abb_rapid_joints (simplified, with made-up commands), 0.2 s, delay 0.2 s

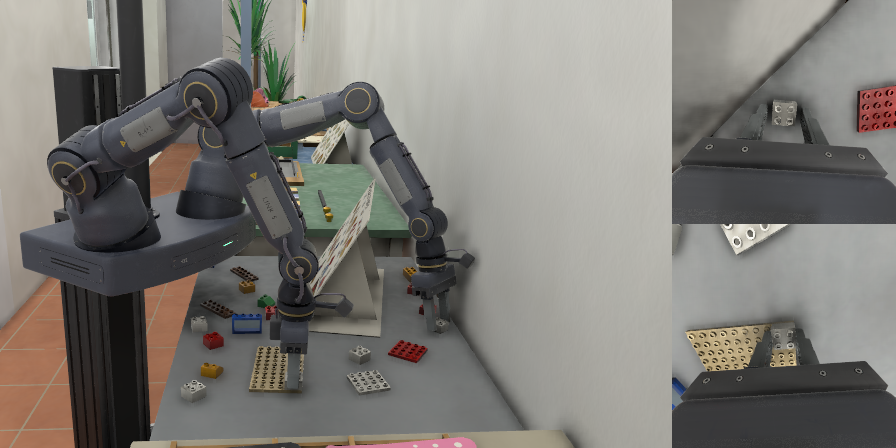R joints -11 65 -8 94 -30 26 5, 477 -120 27, 0 -1 -100, 51 -86 1, 31. L joints 13 67 -1 72 -30 27 -2, 614 267 20, 22 -4 -97, -21 -98 0, 46. Torso joints 589. Base. Camera 1013 -968 619, -46 84 -29, 87 49 4
T_ROB_R: MoveAbsJ [-10.8,65.4,-8.2,94.3,-30.2,26.5,4.7], v10, fine, tool0;
T_ROB_R: g_MoveTo 31.2;
T_ROB_L: MoveAbsJ [13.0,67.4,-0.6,71.7,-29.8,27.2,-2.4], v10, fine, tool0;
T_ROB_L: g_MoveTo 45.9;
Set_torso [588.6];
Set_base [0.0,0.0,0.0];

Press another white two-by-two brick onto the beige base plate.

T_ROB_R: MoveAbsJ [-10.8,65.3,-8.2,94.4,-30.2,26.6,4.7], v20, fine, tool0;
T_ROB_R: g_MoveTo 46.3;
T_ROB_L: MoveAbsJ [12.9,67.2,-0.7,72.0,-29.9,27.0,-2.3], v10, fine, tool0;
T_ROB_L: g_MoveTo 0.0;
Set_base [-0.1,0.0,0.0];
